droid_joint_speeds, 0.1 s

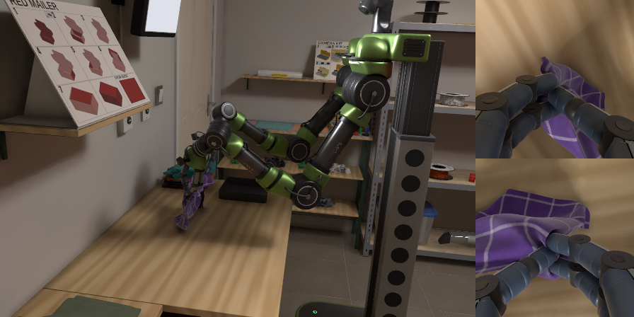R joints -26 35 88 28 -89 125, 635 95 182, 22 0 -97, -8 -100 -2, 0, tips 0 -8 145, 12 2 146, -12 1 146. L joints 17 22 107 31 -87 140, 632 321 177, 21 0 -98, 84 -52 18, 0, tips 0 3 144, 12 -6 148, -12 0 144. Torso joints 572. Base. Camera 238 1663 678, 16 -95 -27, -98 -18 4

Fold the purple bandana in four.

[-0.03, -0.16, 0.24, 0.01, 0.02, 0.15, 1.00, 0.000, 0.000, 0.000, 0.000, 0.000, 0.000, 0.000, 0.000, 0.000, 0.01, -0.08, 0.17, 0.01, -0.08, 0.04, 1.00, 0.000, 0.000, 0.000, 0.000, 0.000, 0.000, 0.000, 0.000, 0.000, 0.000, 0.000, 0.000, 0.00]
